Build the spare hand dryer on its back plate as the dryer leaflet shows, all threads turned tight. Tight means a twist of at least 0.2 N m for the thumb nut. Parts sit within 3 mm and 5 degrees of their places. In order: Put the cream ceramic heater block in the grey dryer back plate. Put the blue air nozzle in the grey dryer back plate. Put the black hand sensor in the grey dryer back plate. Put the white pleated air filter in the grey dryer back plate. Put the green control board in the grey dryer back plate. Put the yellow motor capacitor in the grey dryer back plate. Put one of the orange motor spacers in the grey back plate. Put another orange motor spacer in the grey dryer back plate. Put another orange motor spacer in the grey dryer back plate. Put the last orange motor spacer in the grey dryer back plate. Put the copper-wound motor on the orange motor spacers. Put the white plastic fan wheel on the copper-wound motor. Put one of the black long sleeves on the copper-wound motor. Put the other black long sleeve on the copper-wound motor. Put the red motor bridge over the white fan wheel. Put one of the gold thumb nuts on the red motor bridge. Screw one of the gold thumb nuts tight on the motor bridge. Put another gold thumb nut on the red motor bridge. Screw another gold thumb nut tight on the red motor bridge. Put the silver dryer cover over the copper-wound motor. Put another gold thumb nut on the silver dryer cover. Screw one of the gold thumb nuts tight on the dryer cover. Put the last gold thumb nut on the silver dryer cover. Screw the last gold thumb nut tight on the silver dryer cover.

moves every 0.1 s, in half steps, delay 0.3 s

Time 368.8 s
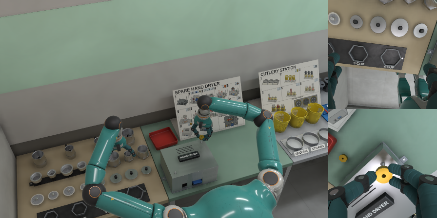C542 R546827556501600500593499463017t500483645i512517646m488517646e617787547 L444812507500600500593500538126t500575645i512426647m488426647e429781440

R501510502
R498510501
R498512501
R500512500
R500510500
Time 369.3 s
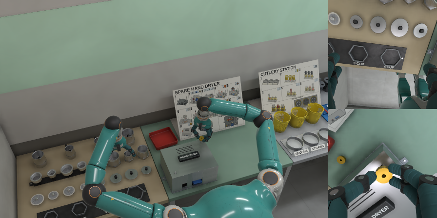C542 R546830556501600500593499463017t500483645i512517646m488517646e617789547 L444812507500600500593500538126t500575645i512426647m488426647e429781440

R500510500
R500510500
R500512500
R500508500
R500504500
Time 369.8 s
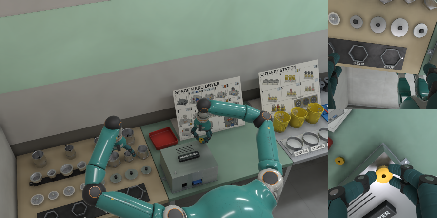C542 R546833556501600500593499463017t500483645i512517646m488517646e617790547 L444812507500600500593500538126t500575645i512426647m488426647e429781440

hold
Rt500512496i500489496
hold
R501502502500524500500
R501502502500568500500e503486497
R501502502502598499500
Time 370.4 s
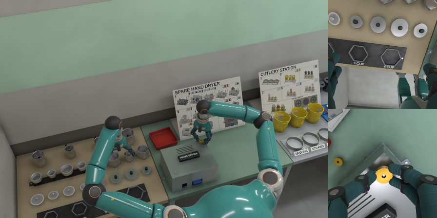C542 R546834556501600500593499463017t500483645i512517646m488517646e618791548 L444812507500600500593500538126t500575645i512426647m488426647e429781440

R501502502502606499500t500511496i500490497m500490497
R501502502500608500500
R502502501500608500500e507488494
R502502501502608499500
R502502501502608499500
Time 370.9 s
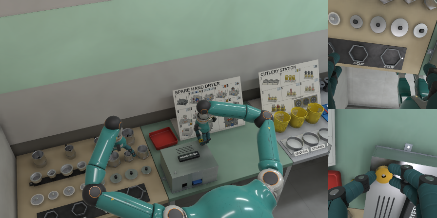C542 R546834556501600500543499410017t500482645i512517646m488517646e618789547 L444812507500600500593500538126t500575645i512426647m488426647e429781440

R502502499500608500500e505490497
R500502500500606500500
R500502500502608499500e503486495
R502502499502608499500
R501502498502608499500
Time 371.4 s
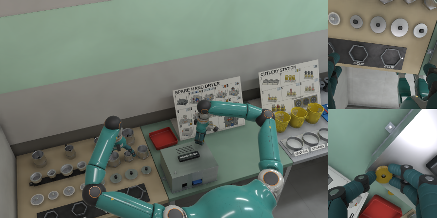C542 R547834556501600499446500416017t500482645i512517646m488517646e619786546 L444812507500600500593500538126t500575645i512426647m488426647e429781440

R499502498502608499500e498482494
R499502498500608500500
R499502498500606500500
R499502498502606499500e501488496
R498502499502608499500
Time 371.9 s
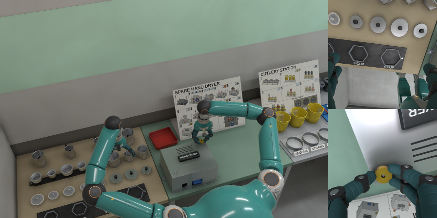C542 R547834556502600500400502503017t500482645i512516646m488517646e620782545 L444812507500600500593500538126t500575645i512426647m488426647e429782440

R498502499500608500500e500484494
R498502499500606500500
R498502499502606499500
R498502499502608499500e496482493
R498502499502608499500
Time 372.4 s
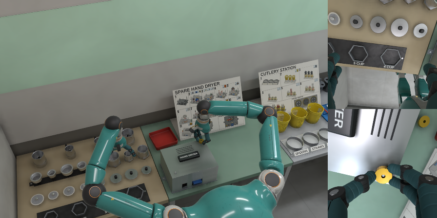C542 R547834555501600500450501587017t500482645i512516646m488517646e619778544 L444812507500600500593500538126t500575645i512426647m488426647e429781440

R496502499502608499500
R496502501500608500500e496484493
R496502501501606502500
R496502501502606499500
R498502501502608499500e497480490
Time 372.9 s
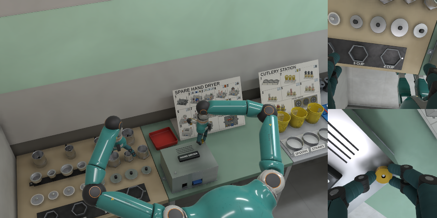C542 R547835555502600500548499588017t500482645i512516646m488517646e618774542 L444812507500600500593500538126t500575645i512426647m488426647e429781440

R498502501502584499500
R498502501500540500500
hold
hold
R500500500500500500500
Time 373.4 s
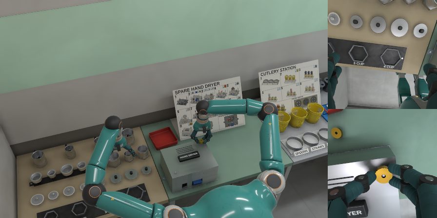C542 R546835556502600500598498519017t500482645i512517646m488517646e618769540 L444812507500600500593500538126t500575645i512426647m488426647e429781440

hold
hold
hold
R500500500
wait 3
Ri500491496m500492497
R498502501500496500500t500505499i500496499m500496499
R498502499500484500500t500499500i500500501m500501500
R498502499500450500500t500498500i500501500m500501500
R499504498499416502500t500497500i500502500m500502500
